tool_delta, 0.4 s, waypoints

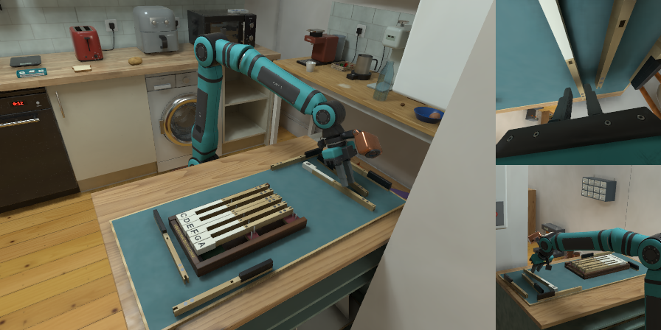R 350 575 794, 34 83 -44, 79 0 61, 23. Camera 1520, 2 55 83, 100 -4 0

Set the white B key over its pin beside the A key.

R513500519500500500500
